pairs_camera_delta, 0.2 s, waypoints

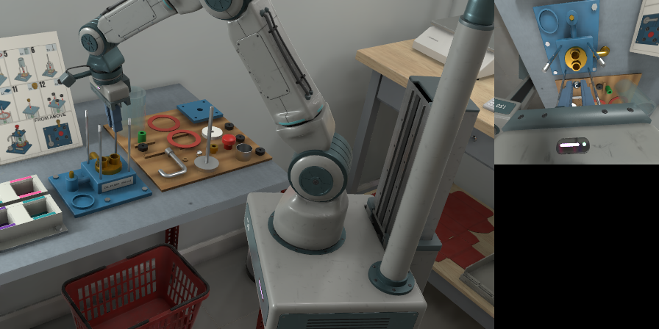R -306 -94 1422, 0 79 62, -57 -51 65, 15. Base. Camera 1750, 12 -83 -55

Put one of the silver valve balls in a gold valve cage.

position x=-7 y=+42 z=+26 rotation rx=+0.3 ry=+0.0 rz=-0.1 grip=-1 | base forward=+0 left=+0 turn_left=+0.0
